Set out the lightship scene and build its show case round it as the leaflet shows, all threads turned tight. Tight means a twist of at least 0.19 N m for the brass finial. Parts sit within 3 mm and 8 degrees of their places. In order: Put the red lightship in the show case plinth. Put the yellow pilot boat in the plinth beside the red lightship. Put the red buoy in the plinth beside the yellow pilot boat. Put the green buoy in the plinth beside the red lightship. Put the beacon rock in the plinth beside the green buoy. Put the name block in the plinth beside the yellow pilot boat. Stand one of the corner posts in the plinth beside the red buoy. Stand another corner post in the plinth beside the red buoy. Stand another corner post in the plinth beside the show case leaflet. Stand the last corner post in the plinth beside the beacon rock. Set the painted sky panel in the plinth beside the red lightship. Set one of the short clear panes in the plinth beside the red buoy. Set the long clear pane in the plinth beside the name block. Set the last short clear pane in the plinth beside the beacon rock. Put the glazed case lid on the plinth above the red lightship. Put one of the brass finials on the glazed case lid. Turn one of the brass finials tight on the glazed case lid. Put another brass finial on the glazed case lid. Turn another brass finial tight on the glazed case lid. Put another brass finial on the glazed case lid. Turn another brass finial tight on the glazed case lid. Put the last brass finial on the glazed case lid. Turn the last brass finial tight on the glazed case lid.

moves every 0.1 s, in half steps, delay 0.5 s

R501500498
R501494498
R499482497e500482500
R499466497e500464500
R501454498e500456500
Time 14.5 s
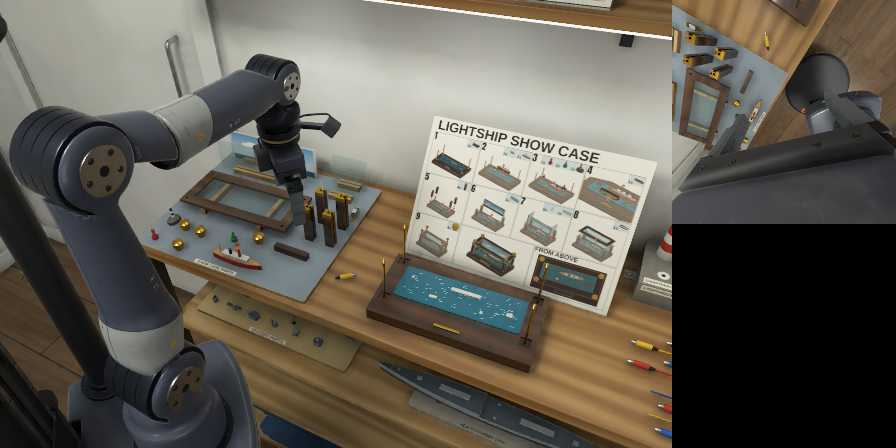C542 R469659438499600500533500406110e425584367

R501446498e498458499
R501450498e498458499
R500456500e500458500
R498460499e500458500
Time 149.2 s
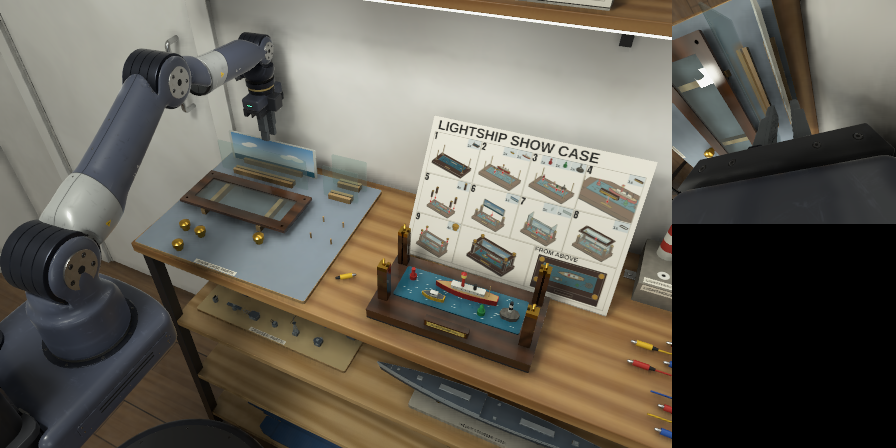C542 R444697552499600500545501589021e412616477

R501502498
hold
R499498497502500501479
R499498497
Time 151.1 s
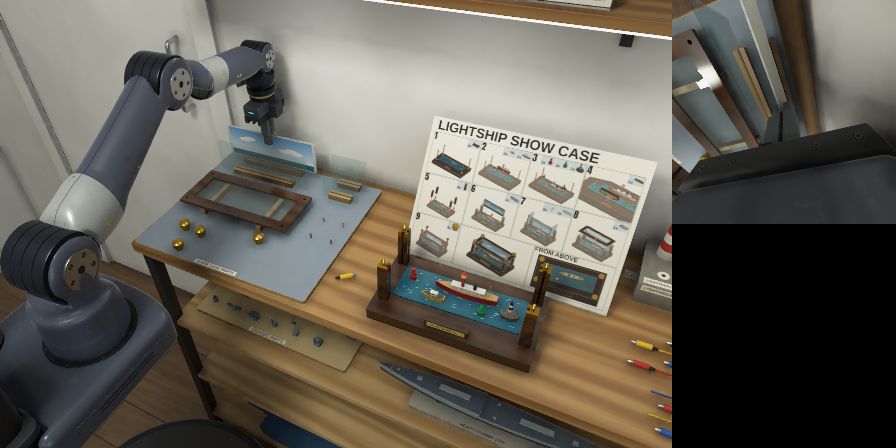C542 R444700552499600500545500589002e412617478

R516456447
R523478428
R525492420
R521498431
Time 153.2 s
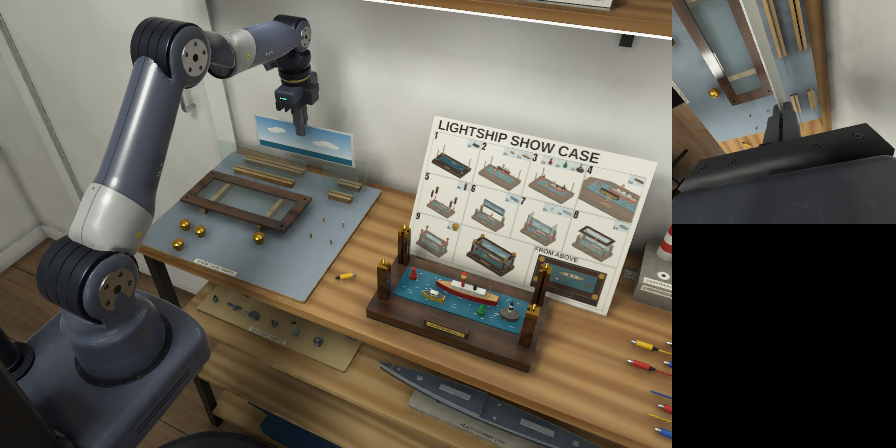C542 R471676520499600500545501589002e430593451

hold
hold
hold
hold
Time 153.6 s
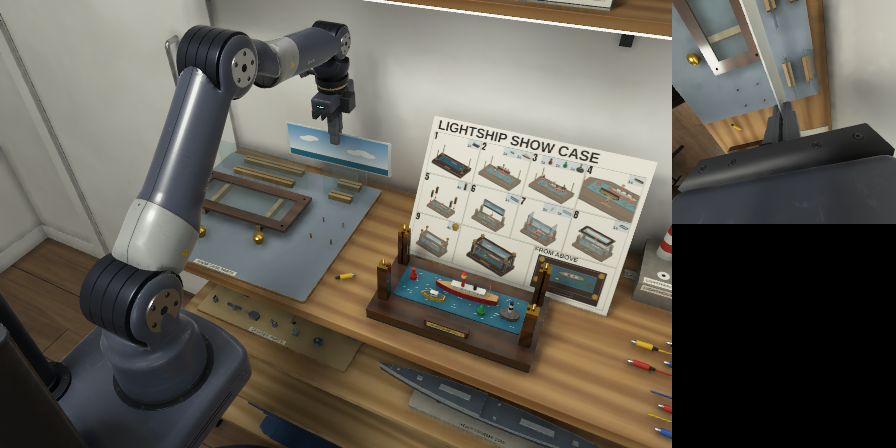C542 R490676510499600500545501589002e449593440

hold
hold
R500482496
R500470491
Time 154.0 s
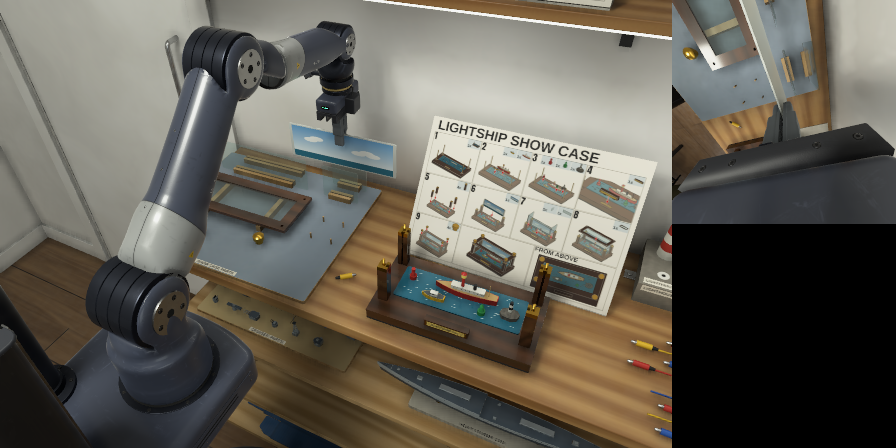C542 R491676510499600500545501589002e453593439

R501472473
R505484450
R509488423
R512492401
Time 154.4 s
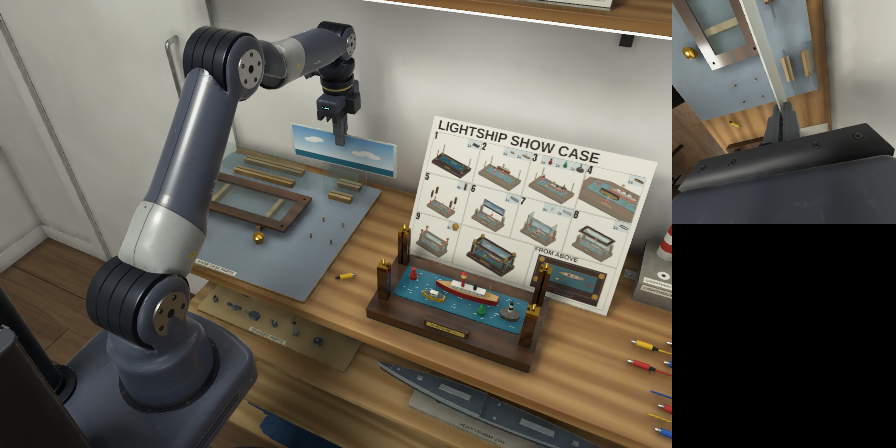C542 R491676510499600500545501589002e453593439

R511494387
R513496379
R513496376
R513494376
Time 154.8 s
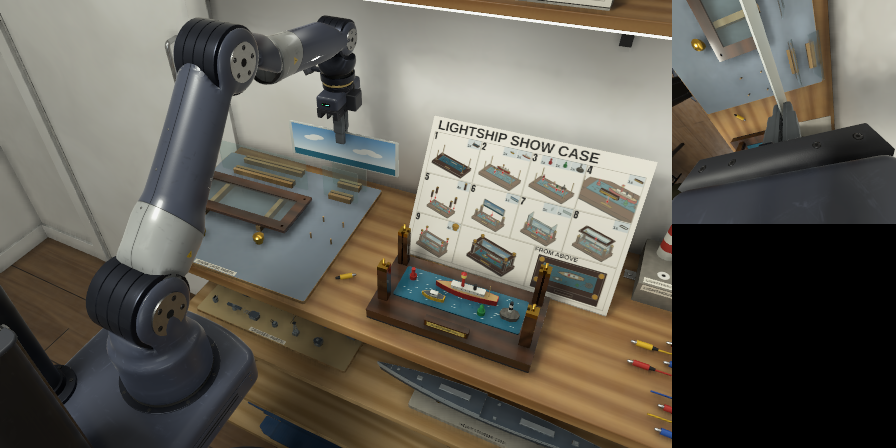C542 R492671502499600500545500589002e452588434

R512494378
R513496379
R514496377
R514494377
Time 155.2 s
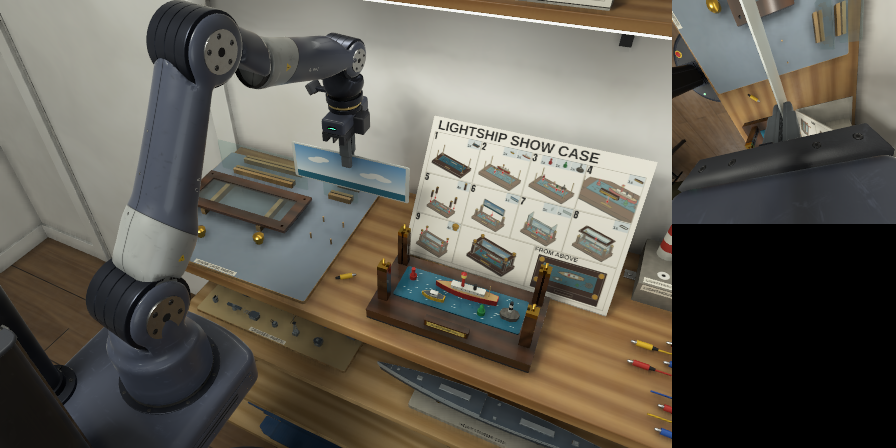C542 R495670477499600500545500589002e449577419

R513494376
R514494377
R525496379
R538496388
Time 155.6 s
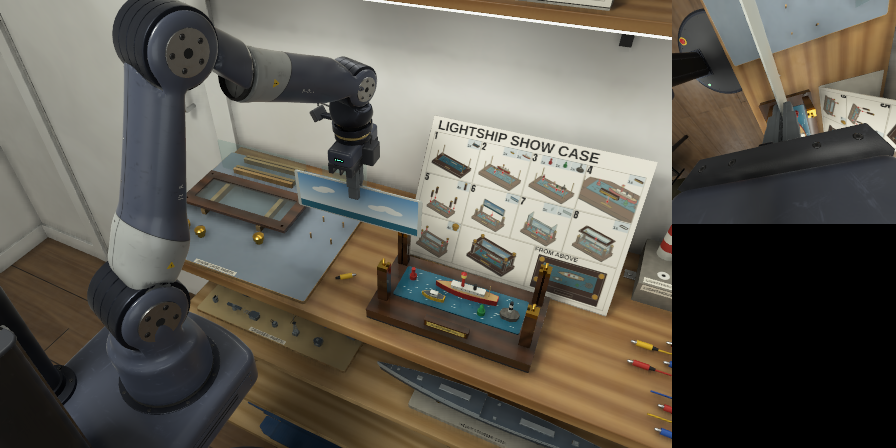C542 R498670451499600501545500589002e446569403

R566494420
R594494459
R607496510
R604498552
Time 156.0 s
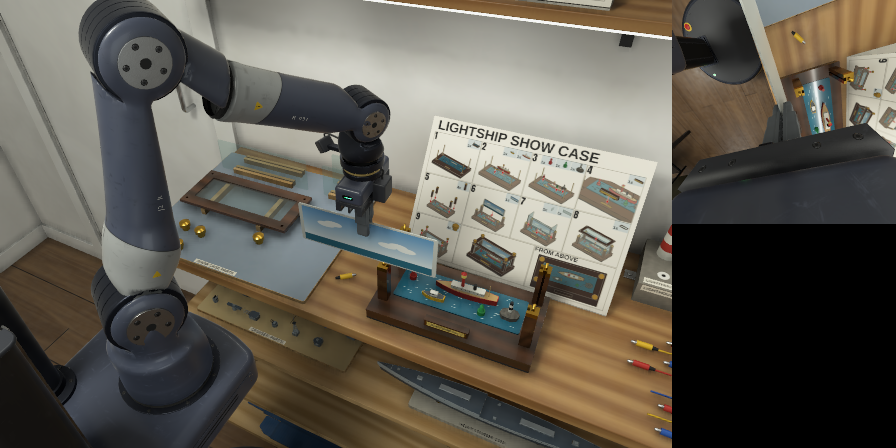C542 R502669424499600501545499589002e440565391

R596498575
R592498585
R585498581
R579500575
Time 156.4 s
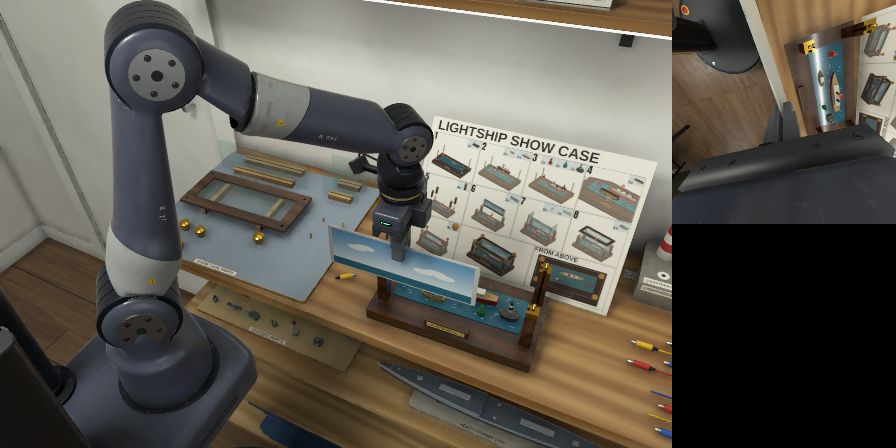C542 R518668410499600501545500589002e447566387

R564500562
R547502547
R526512526
R512522511
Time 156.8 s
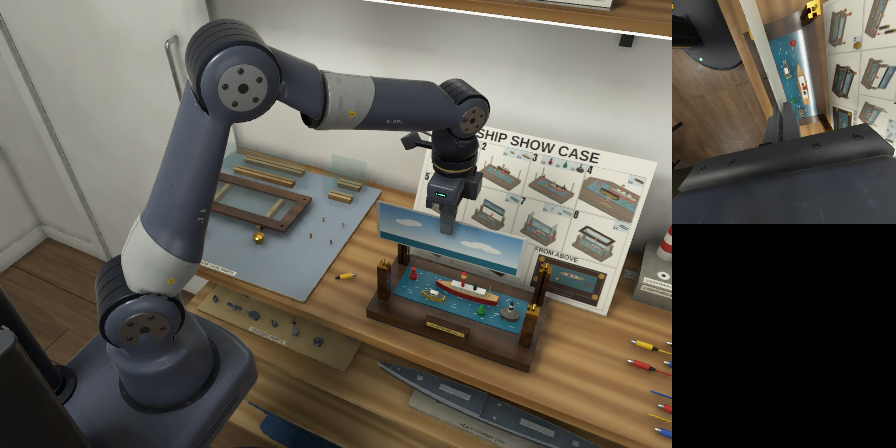C542 R537668425499600500545501589002e465576396

R502514501
R498502499
R498498499
hold
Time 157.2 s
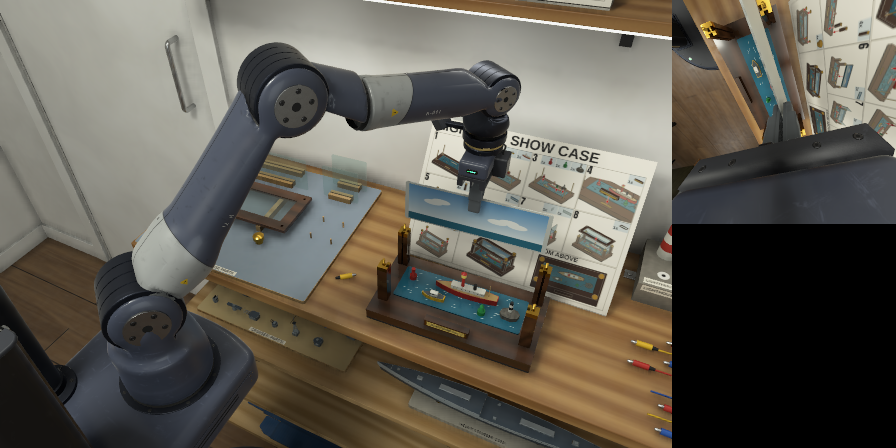C542 R552668439499600500545500589002e477587404

hold
hold
R497498498
R496498500
hold
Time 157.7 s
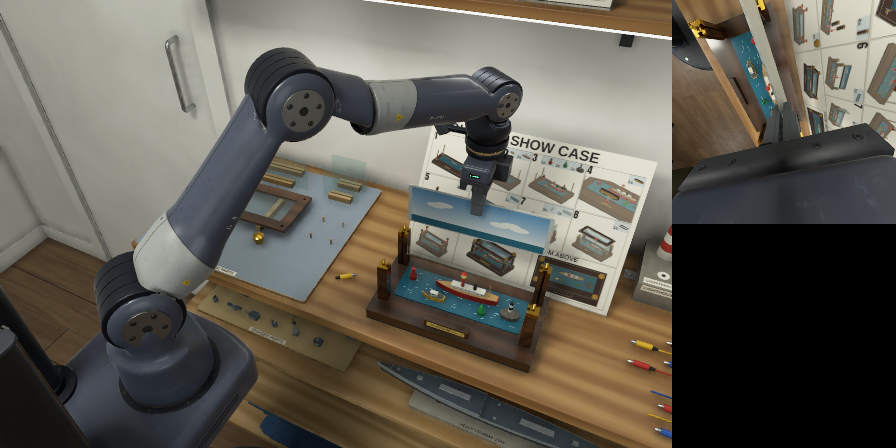C542 R553671440499600500545500589002e479589406

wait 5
R499508497
R498518496
R498524496
R498524499
R498522499
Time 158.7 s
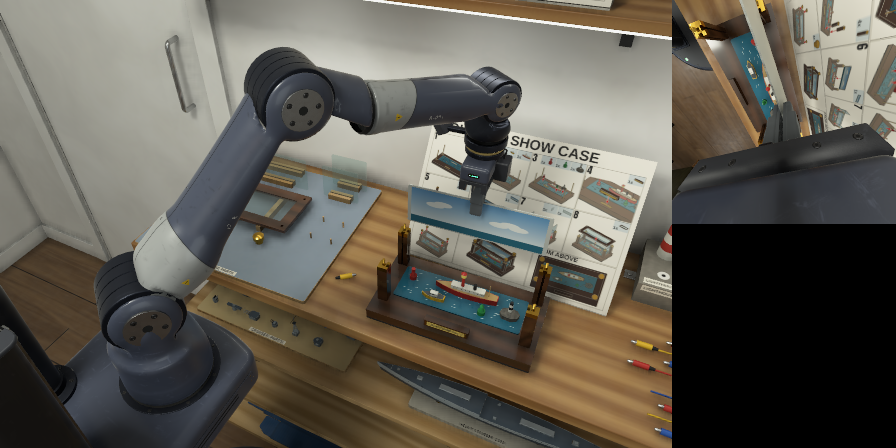C542 R552671440499600500545500589002e479589406

R498518499
R498514499
R498512499
R498508499
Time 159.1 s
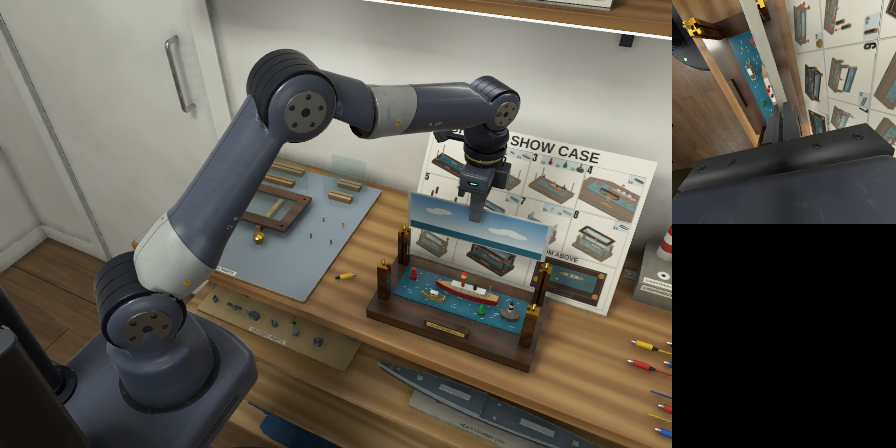C542 R552676440499600500545500589002e480590406

hold
hold
hold
R498514499
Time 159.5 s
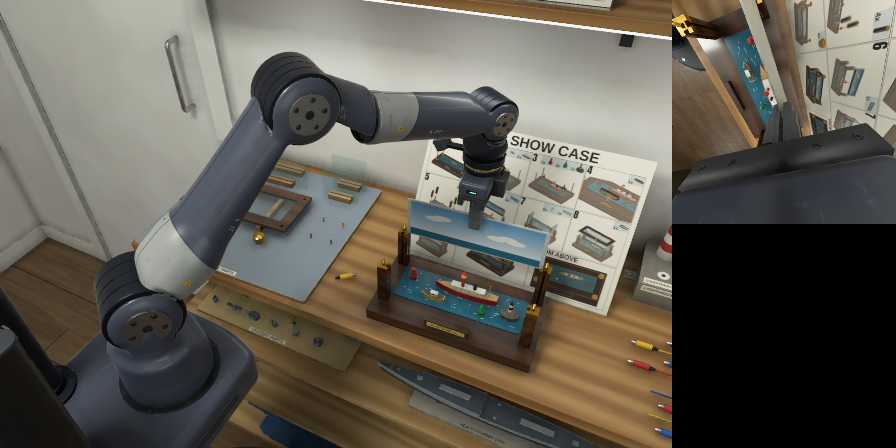C542 R552680440499600500545500589002e481591406

R498532499
R498548499
R498554499
R498554499
R498546499
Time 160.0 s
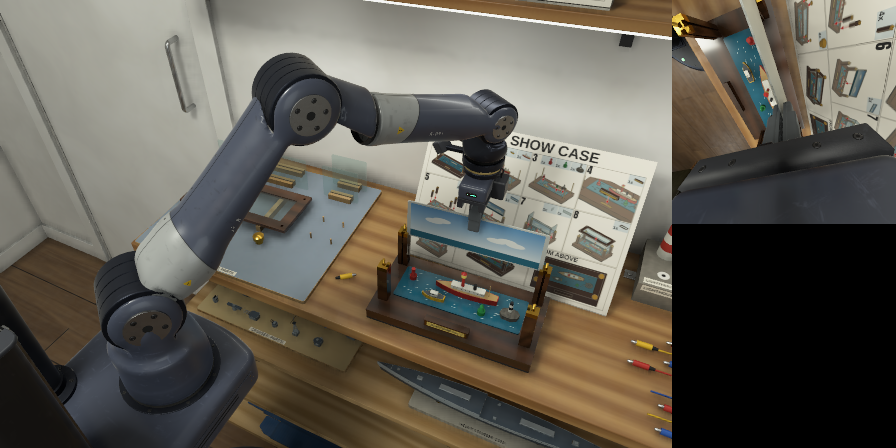C542 R552681440499600500545500589002e481592407

R498534499
R498524499
R498518499
R498514499
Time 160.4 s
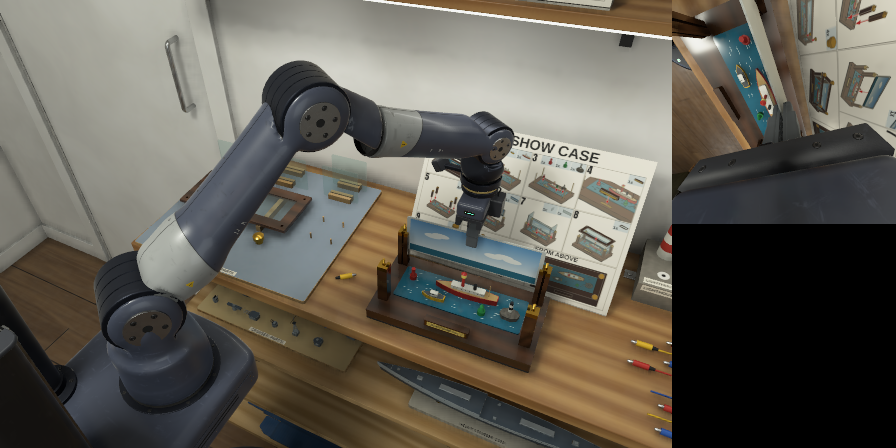C542 R552692440499600500545500589002e484595408

R498508499
hold
hold
R498502499499500497510
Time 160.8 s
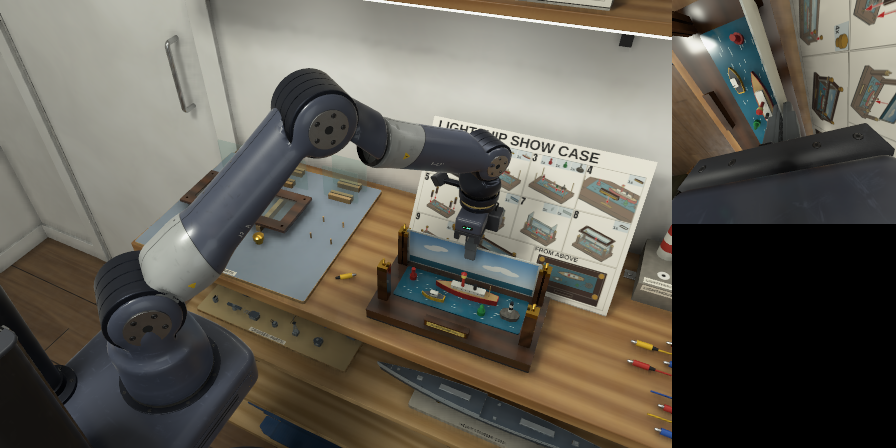C542 R552699440499600500545500589002e486598409

hold
R498500499
hold
R498490499
R498474499
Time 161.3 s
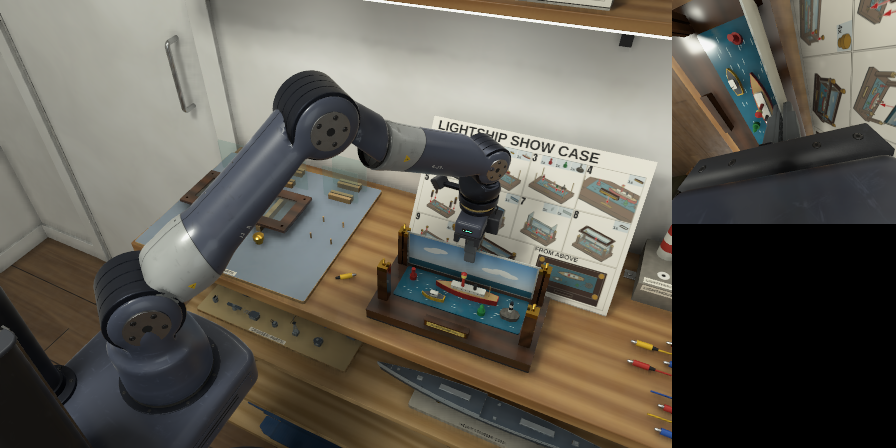C542 R552701440499600500545500589002e487599409

R496454500
R493432501
R476430510
R452448523
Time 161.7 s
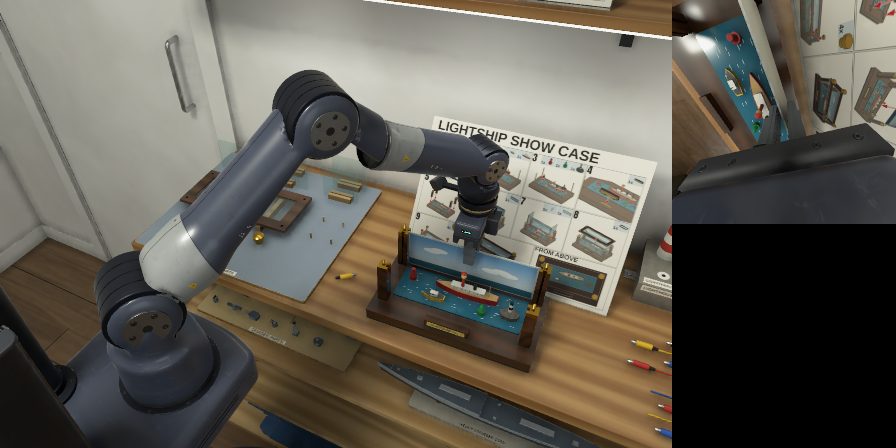C542 R552702440500600500545500589012e486599409

R431470537499500502503
R423492543
R420504551
R426506562
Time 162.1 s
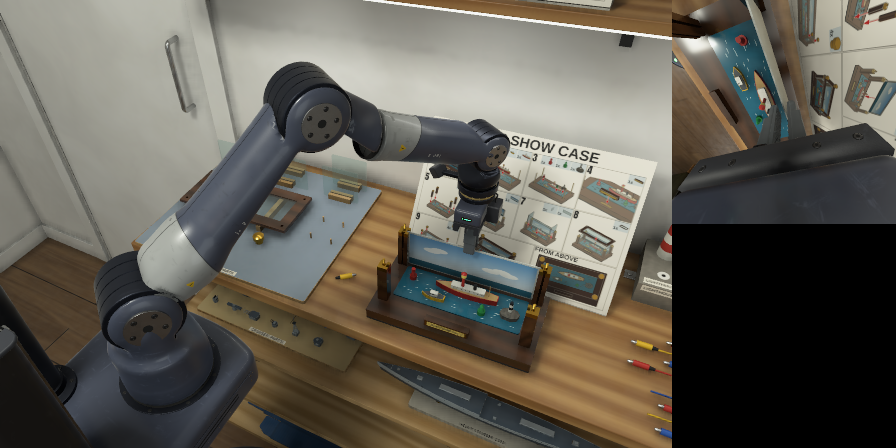C542 R552692440500600500545500589012e483595408

R434506573502500501503
R438506582
R438506589
R437506595
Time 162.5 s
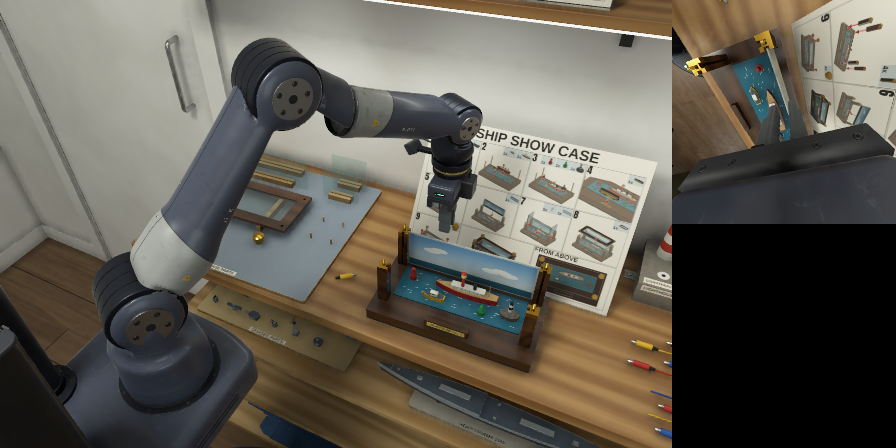C542 R538685448500600500545500589015e474587410

R438506598500500500503
R435508599
R434508600
R435506599
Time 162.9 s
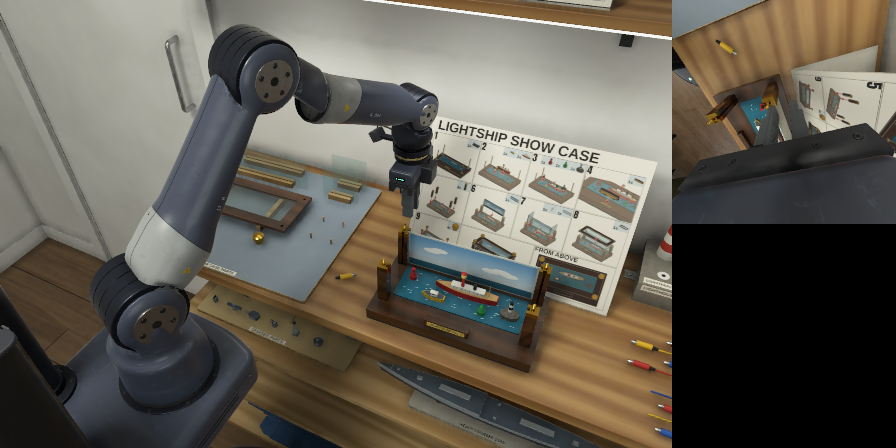C542 R523687463500600500545500589018e467585417

R438506594502500501503
R440506590
R448506579
R458506561
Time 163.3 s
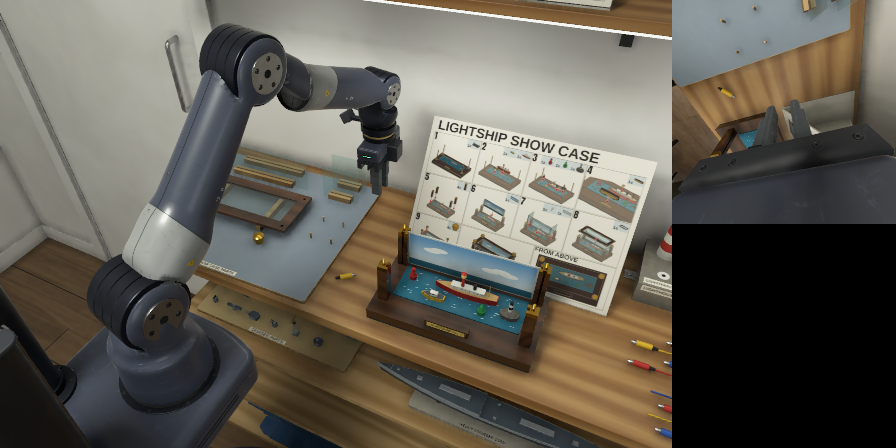C542 R509689485500600499545501589021e461589428

R475512536
R487520518
R496520507
hold
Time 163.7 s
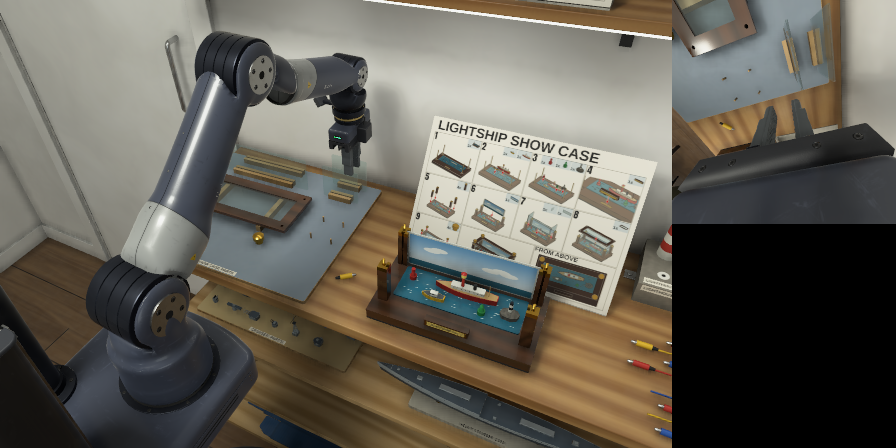C542 R495690506500600499545501589024e456596440

hold
hold
hold
hold
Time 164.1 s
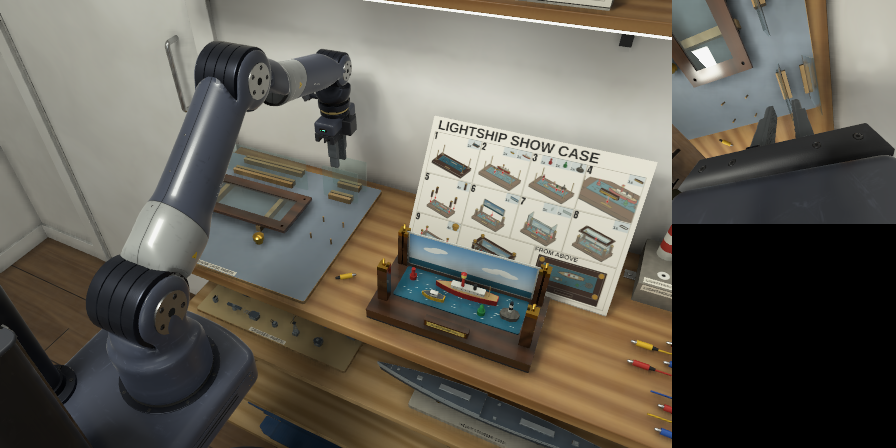C542 R488693515500600499545501589024e454602446

R502498497
hold
hold
hold
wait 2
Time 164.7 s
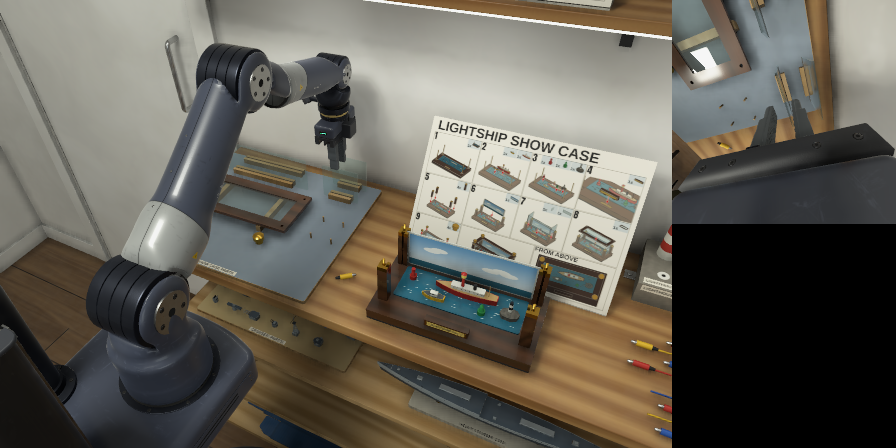C542 R488695516499600500545501589024e454603446

hold
R500510496
R498520495
R498524496
R499526497
R501524498
R501520498
hold
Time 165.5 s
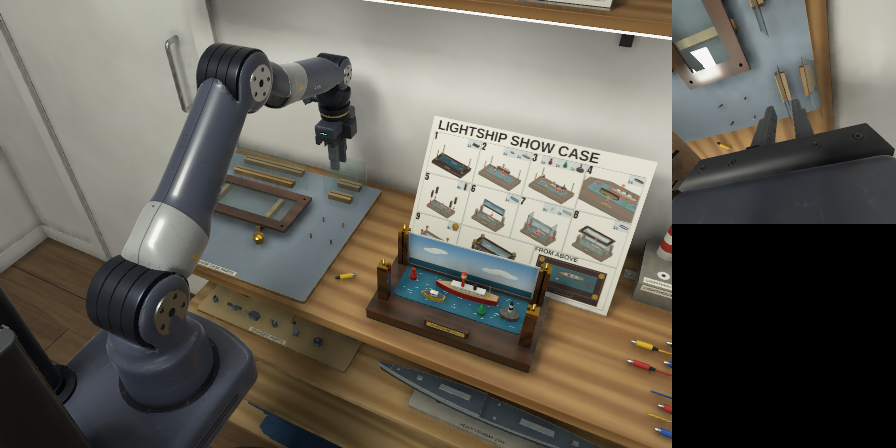C542 R488696516499600500545500589024e454603446

R499502497
hold
R499498497501500498476
hold
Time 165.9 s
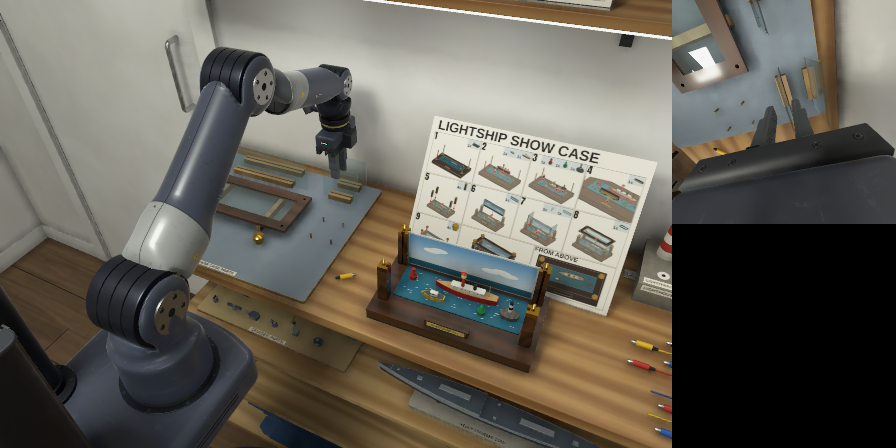C542 R488701515499600499545501589024e455605448

hold
hold
hold
hold
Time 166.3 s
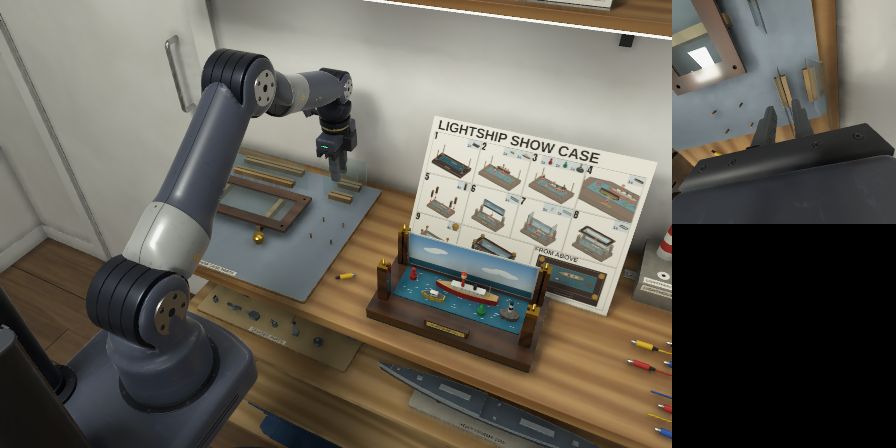C542 R488703515500600500545500589024e455606448

hold
hold
R501484498
R501470498
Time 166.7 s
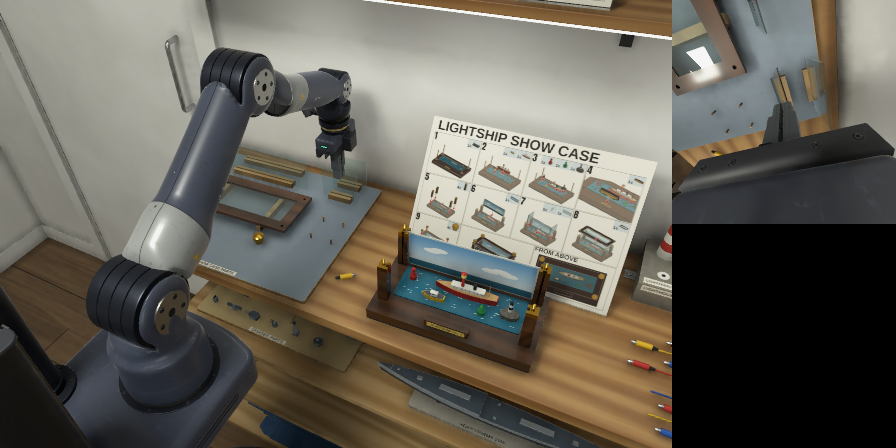C542 R488703515500600500545500589002e455605448

R499464497
R499466497
R500456496500502500500
R503446490500506500500
R510450474500516500500
R518462453499528502500
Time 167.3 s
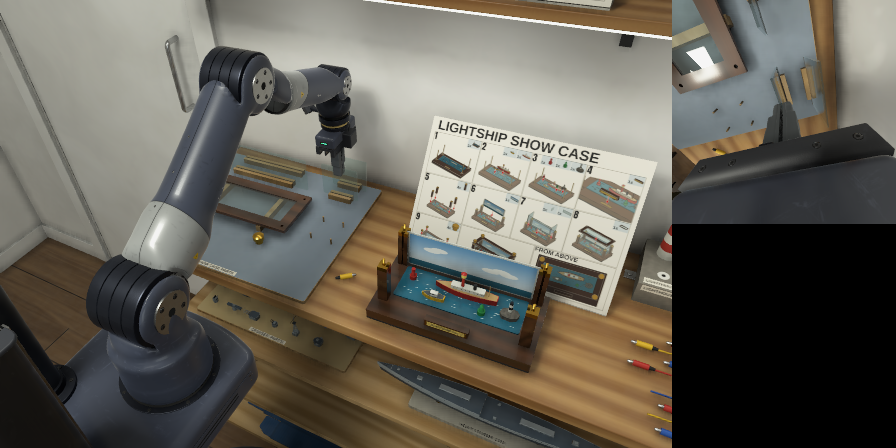C542 R488700515500600500545500589002e454604447

R524468429499542502500
R531470409500554500500
R536468396500562500500
R540468389500568500500
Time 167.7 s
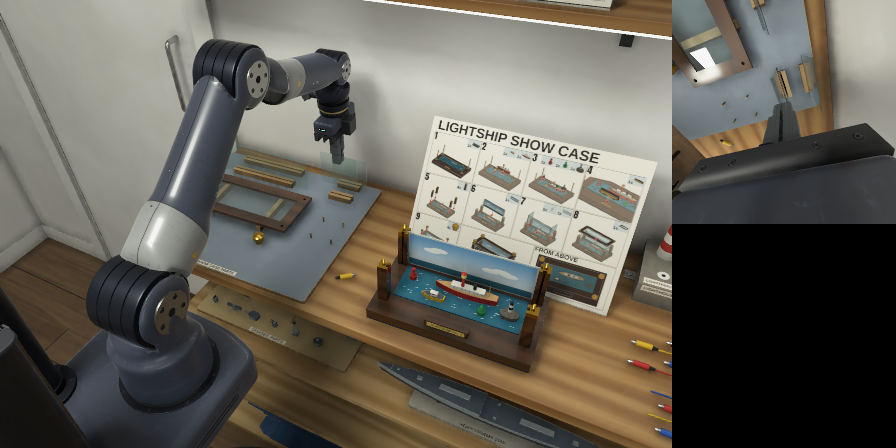C542 R489690515500600500547500588002e453600444

R541468387500570500500
R541468387500568500500
R540466385499568502500
R538468388499568502500
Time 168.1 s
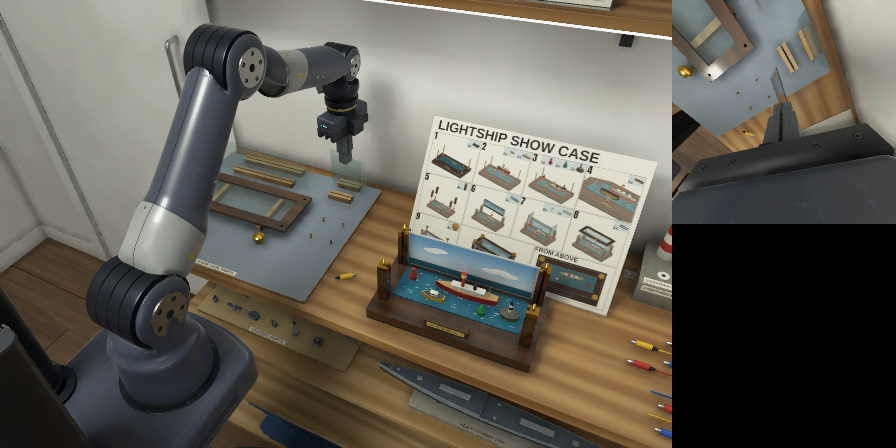C542 R494683500500600500572500570002e454589434

R539468391498568499500
R537470399498562499500
R529476416498550499500
R521486438500538500500
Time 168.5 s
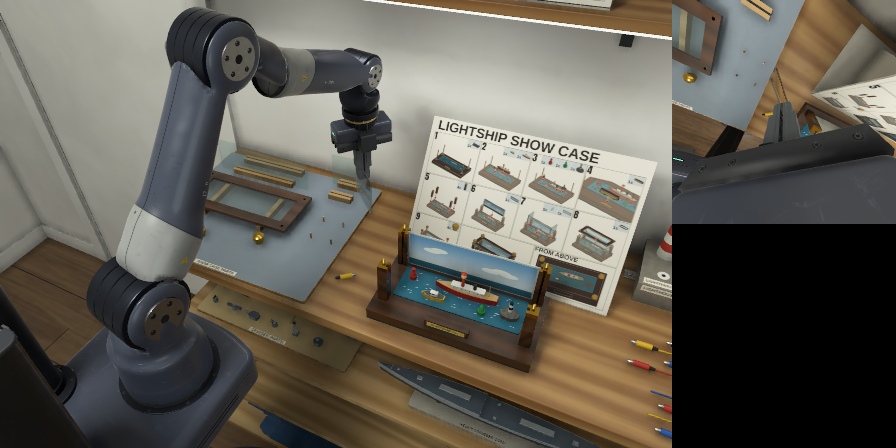C542 R502677479500600501595500530002e454579419

R512504463500524500500
R506518481499510502500
R503516495
R501506498
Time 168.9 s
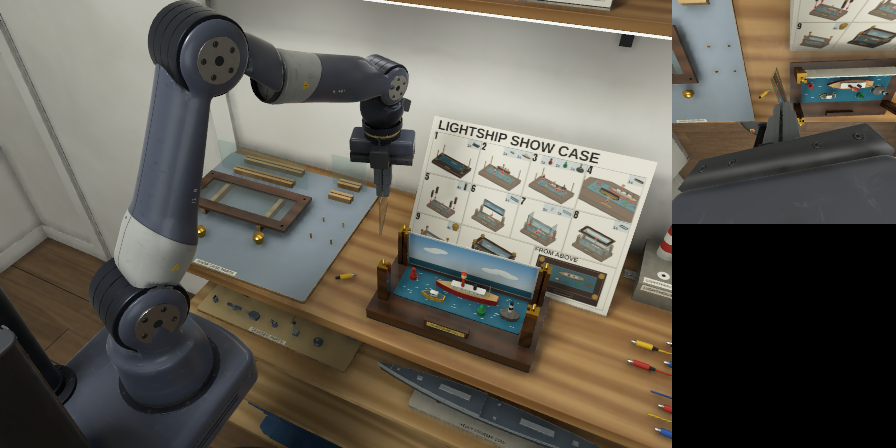C542 R512670453500600501597500474002e453572405

hold
hold
hold
hold
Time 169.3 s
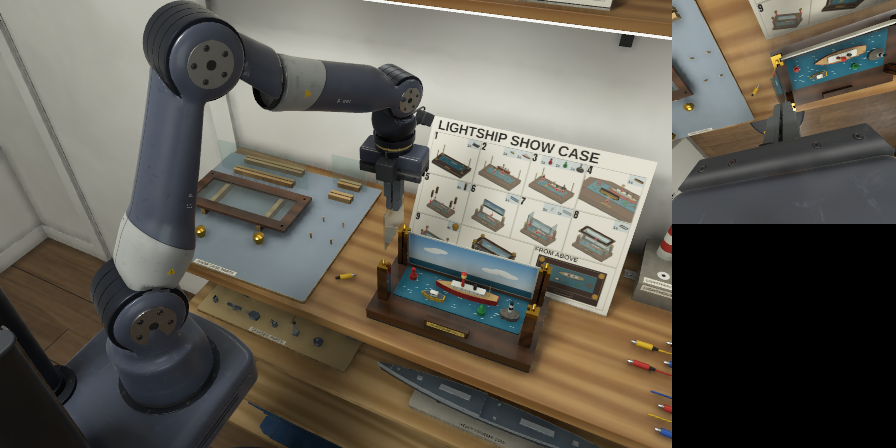C542 R515669444499600501590501456002e454572402

R497498501
hold
hold
R500500500
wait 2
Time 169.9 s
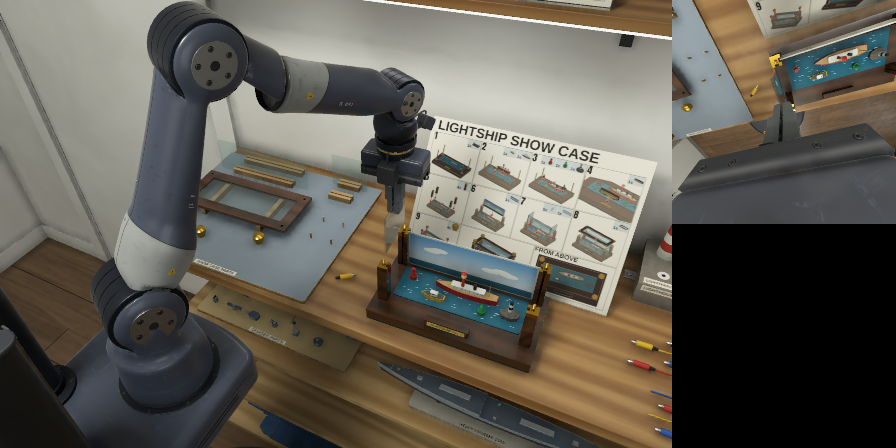C542 R516671443499600500590501455002e455572402

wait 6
R499506497498502499500
R501514498
R501520498
R499522497
R498520499
R500514500
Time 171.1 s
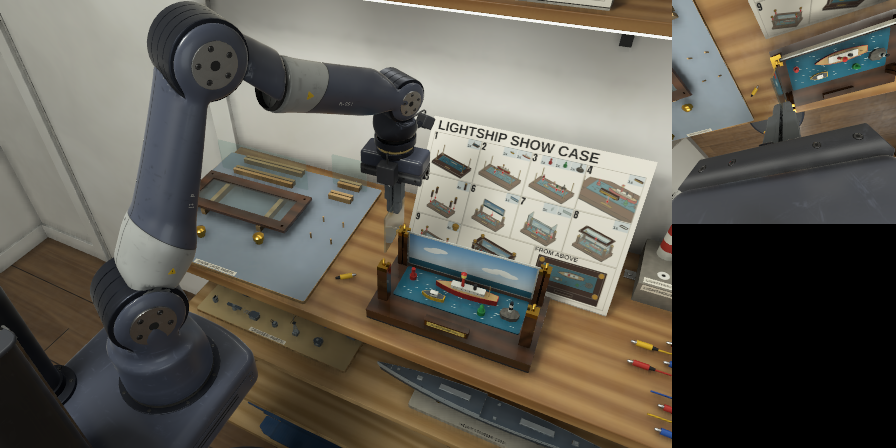C542 R515671444499600500590501456002e455572402

R500512500
R499512497
hold
hold
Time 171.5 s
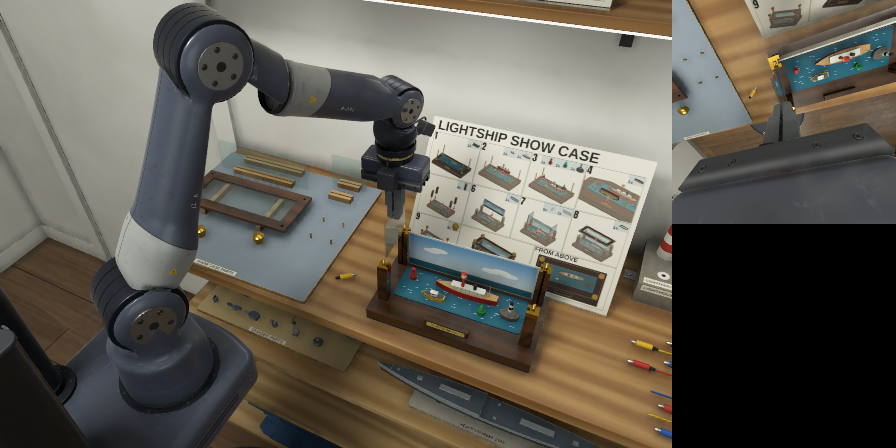C542 R516675443499600499589500455002e456573403

hold
R500516500
R500534500
R498548499
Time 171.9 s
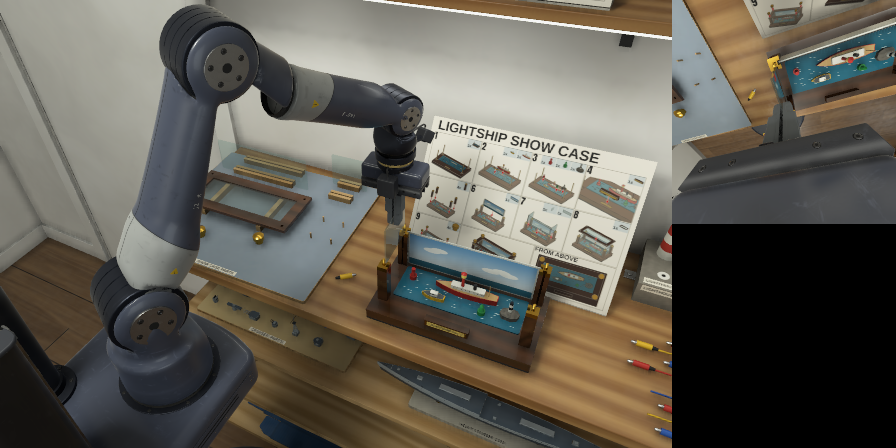C542 R516678444499600499589500455002e457574404

R498554499
R498554499
R498548499
R498536499
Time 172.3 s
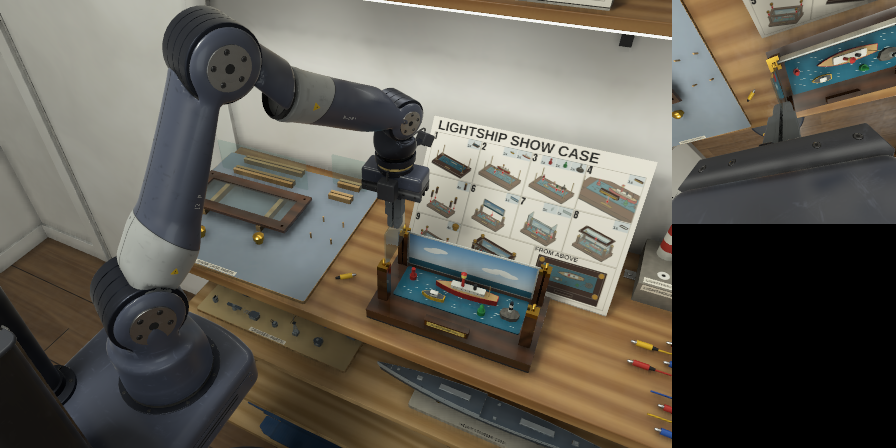C542 R516681444499600499589500455002e458574404

R498526499
R499518497
R499514497
R500508500
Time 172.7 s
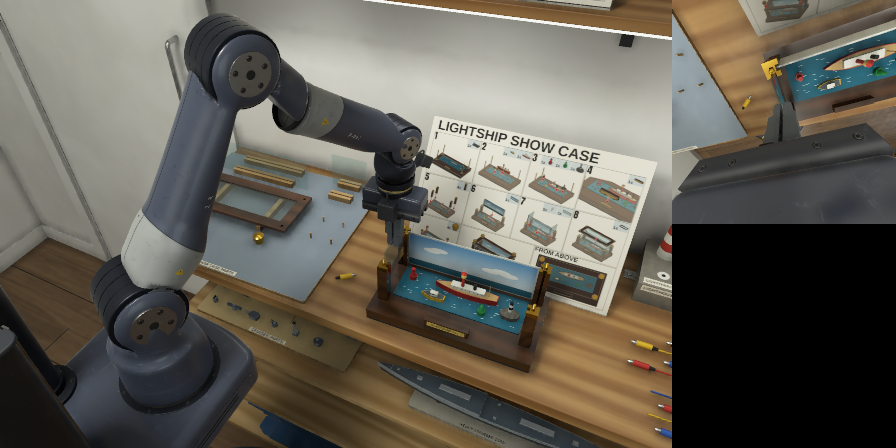C542 R516691444499600499589500455002e463578408

R500504500
hold
hold
R500504500500500500510
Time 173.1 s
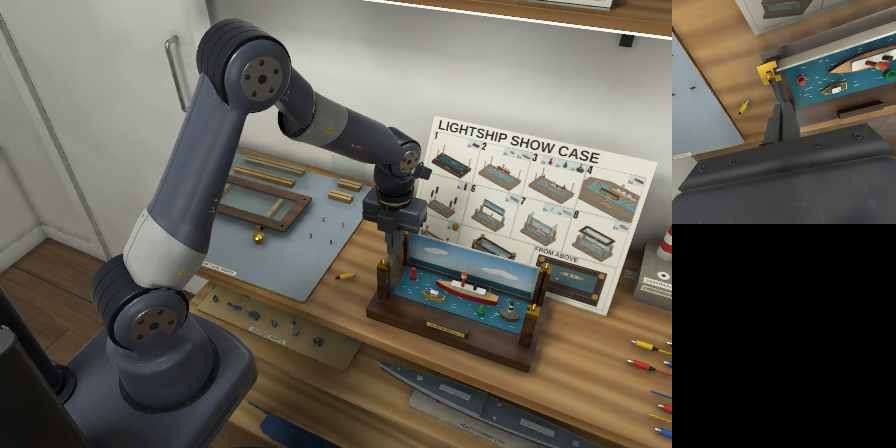C542 R516699443499600499589500455002e466581410

hold
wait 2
R498490499
R498474499
R496456502500502500500
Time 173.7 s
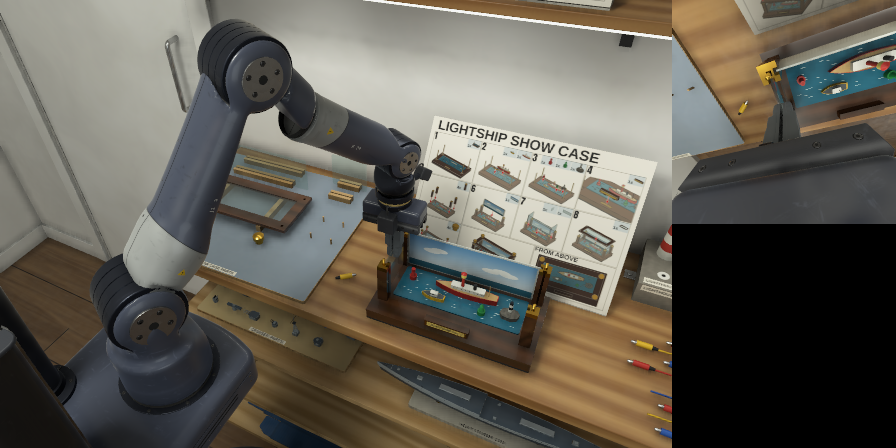C542 R516699443499600499589500455005e466581410

R490442510500506500500
R478450527500512500500
R462472547500522500500
R446492566500532500503
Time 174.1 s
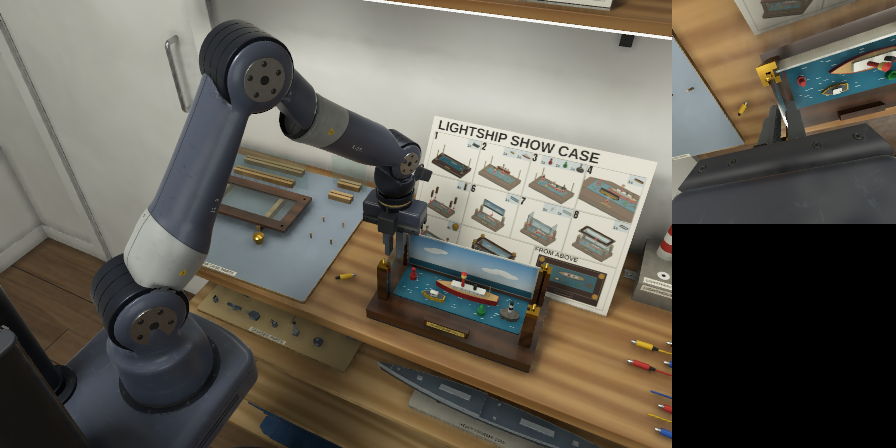C542 R516699444499600499589500455012e466581410

R435500583500538500500
R429504593500542500500
R426504594502544501500
R425504596503544499500
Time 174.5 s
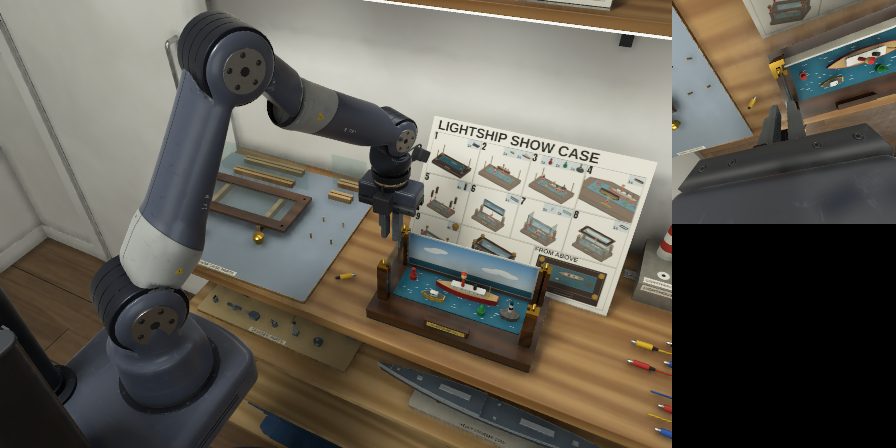C542 R513688447500600499587500450012e460577408

R425504596503544499500
R424504597502546501504
R426504594502544501500
R426504594502544501503
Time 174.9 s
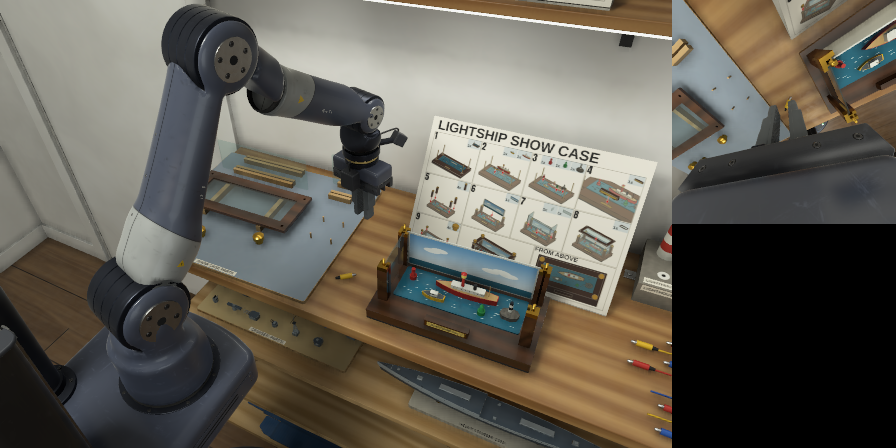C542 R502688461500600499573499432015e454577416

R426504594502546501500
R425504596503546499500
R426504594503544499500
R427502592502544501503
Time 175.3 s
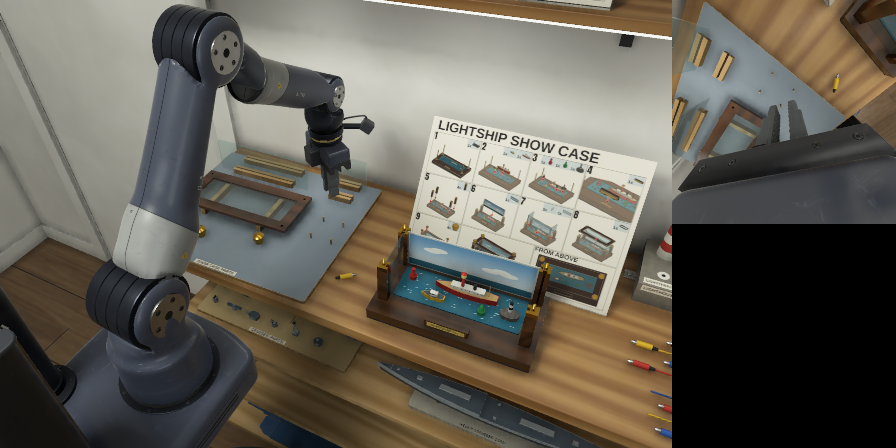C542 R483689485500600499542499409018e448581426

R426502594502544501500
R430504591502542501500
R431504590502542501500
R439504576503536499500
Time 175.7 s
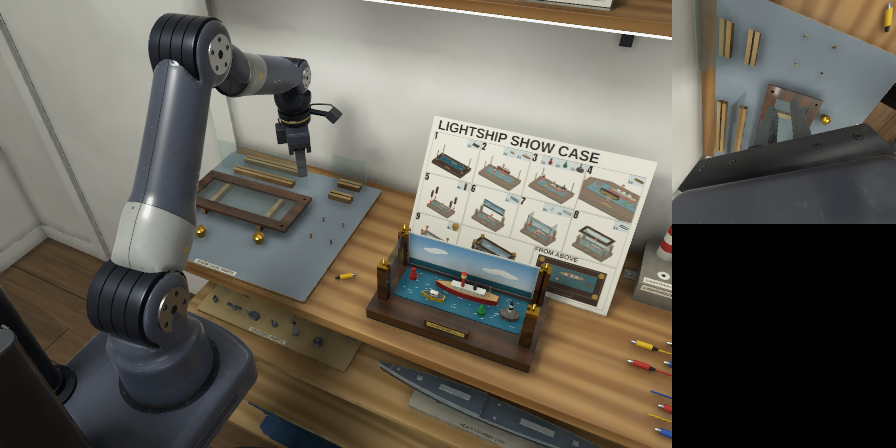C542 R466690506500600499509499400021e441587438

R454504557503528499500
R470508536502518501500
R487520518502510501500
R494520506
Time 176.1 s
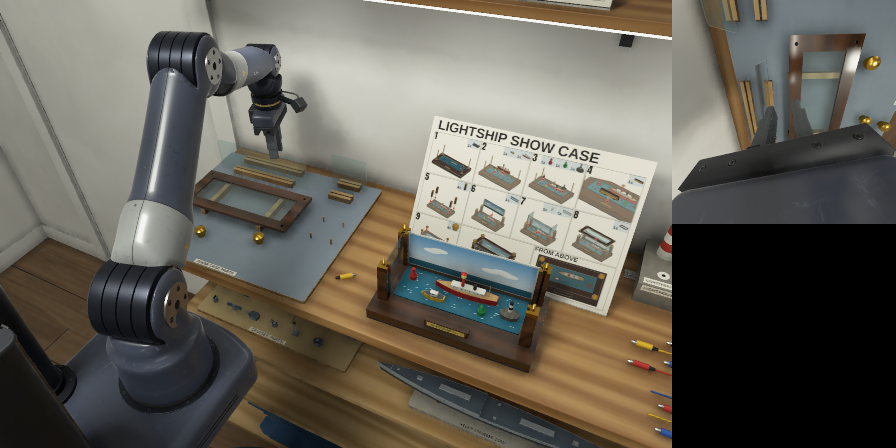C542 R450691527500600499477499403024e434599450

hold
hold
R502498497500500500500
hold
